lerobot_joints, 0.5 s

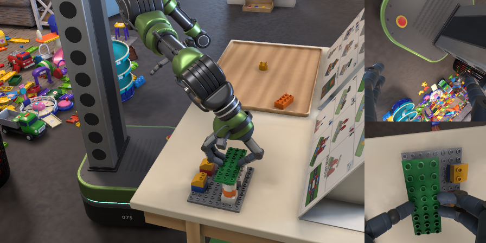R joints 56 37 49 29 -61 128, 475 -730 821, -4 1 -100, -97 22 4, 32, tips 0 -24 128, 12 25 130, -12 25 130. L joints 11 0 40 12 -108 18, 141 211 557, -50 -10 -86, -74 -47 48, 126, tips 0 75 145, 12 -74 147, -12 -74 147. Torso joints 636. Base. Camera 505 -1519 1478, -14 82 -56, 99 13 -6
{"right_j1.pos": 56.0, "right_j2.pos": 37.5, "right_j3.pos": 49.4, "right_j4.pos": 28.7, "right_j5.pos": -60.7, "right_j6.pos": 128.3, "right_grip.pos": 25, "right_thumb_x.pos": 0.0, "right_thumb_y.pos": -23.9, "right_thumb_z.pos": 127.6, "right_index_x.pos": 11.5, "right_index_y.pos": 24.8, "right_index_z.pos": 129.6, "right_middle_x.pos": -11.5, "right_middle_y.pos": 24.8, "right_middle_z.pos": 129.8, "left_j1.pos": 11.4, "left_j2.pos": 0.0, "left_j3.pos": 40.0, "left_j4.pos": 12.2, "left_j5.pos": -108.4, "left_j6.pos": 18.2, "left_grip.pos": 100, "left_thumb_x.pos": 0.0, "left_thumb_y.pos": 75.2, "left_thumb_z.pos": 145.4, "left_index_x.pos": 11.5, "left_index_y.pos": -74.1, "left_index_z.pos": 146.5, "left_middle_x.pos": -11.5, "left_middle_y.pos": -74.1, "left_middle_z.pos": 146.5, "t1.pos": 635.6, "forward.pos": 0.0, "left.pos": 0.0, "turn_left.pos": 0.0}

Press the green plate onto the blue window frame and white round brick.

{"right_j1.pos": 55.9, "right_j2.pos": 37.9, "right_j3.pos": 47.3, "right_j4.pos": 28.9, "right_j5.pos": -59.7, "right_j6.pos": 127.7, "right_grip.pos": 13, "right_thumb_x.pos": 0.0, "right_thumb_y.pos": -17.5, "right_thumb_z.pos": 125.3, "right_index_x.pos": 11.5, "right_index_y.pos": 18.6, "right_index_z.pos": 127.7, "right_middle_x.pos": -11.5, "right_middle_y.pos": 18.6, "right_middle_z.pos": 128.2, "left_j1.pos": 11.1, "left_j2.pos": -0.1, "left_j3.pos": 40.4, "left_j4.pos": 12.4, "left_j5.pos": -108.7, "left_j6.pos": 18.5, "left_grip.pos": 100, "left_thumb_x.pos": 0.0, "left_thumb_y.pos": 75.2, "left_thumb_z.pos": 145.4, "left_index_x.pos": 11.5, "left_index_y.pos": -74.1, "left_index_z.pos": 146.5, "left_middle_x.pos": -11.5, "left_middle_y.pos": -74.1, "left_middle_z.pos": 146.5, "t1.pos": 634.5, "forward.pos": 0.0, "left.pos": 0.0, "turn_left.pos": 0.0}
